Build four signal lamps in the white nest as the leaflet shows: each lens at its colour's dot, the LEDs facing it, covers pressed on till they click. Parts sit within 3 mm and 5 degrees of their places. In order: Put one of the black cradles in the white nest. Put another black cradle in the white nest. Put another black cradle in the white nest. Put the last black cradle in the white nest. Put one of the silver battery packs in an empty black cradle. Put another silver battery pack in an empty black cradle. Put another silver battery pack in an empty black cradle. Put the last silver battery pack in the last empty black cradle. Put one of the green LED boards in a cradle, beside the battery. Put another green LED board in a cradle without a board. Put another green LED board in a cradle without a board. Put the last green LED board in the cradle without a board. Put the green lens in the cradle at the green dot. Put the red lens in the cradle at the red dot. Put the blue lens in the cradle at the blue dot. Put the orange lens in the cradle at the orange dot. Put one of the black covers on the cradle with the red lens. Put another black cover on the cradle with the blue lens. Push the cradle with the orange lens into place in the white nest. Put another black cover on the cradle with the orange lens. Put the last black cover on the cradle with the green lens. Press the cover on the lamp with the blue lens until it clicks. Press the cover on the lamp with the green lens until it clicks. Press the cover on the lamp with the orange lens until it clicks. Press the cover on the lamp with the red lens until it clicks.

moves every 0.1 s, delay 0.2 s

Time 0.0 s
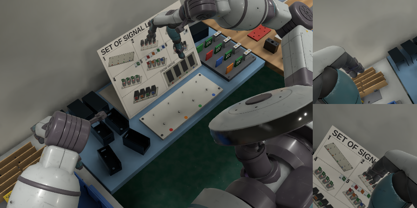C552 R511726496500600500425500567119t521486652i530630654m506630655e627719518 L434730389500600499575499434119t522514652i530370654m506370654e429725272

hold
R500498500 L500498500
R500493500e496500500 L500493500e499502505
R501486499e495497499 L501486499e498500508
R501480500e495491499 L501481500e499495508
R500476500e495487499 L500476499e499490508
R500471499e494483498 L500471500e499487510
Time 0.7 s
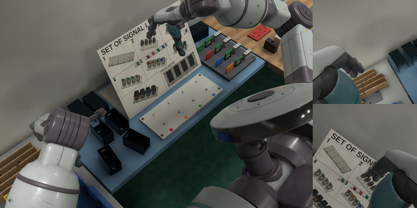C552 R511722495500600500425500567119t521486652i530630654m506630655e626718518 L434725389500600499575500434119t522514652i530370654m506370654e429725273

R500473499501500500500e495482498 L500472500500500501500e499486510
R500476500e498481498 L500476501e500485507
R500477500500500500500e498481498 L500477500e500484505
R500479500e499482498 L500479500e501485504
R500478500e498482498 L500478500e501484504
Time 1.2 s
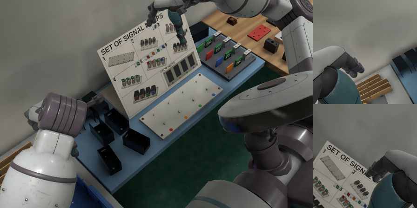C552 R511707495500600501425499567119t521486652i530630654m506630655e624710517 L434711389499600500575500434119t522514652i530370654m506370654e429719278

R500478500e499481498 L500478500e501483504
R500477500e499479498 L500477500e501482504
R500477500e500479498 L500477500e501482504
R500477500e500479498 L500477500e501483504
R500478500e500480498 L500478500e501484504
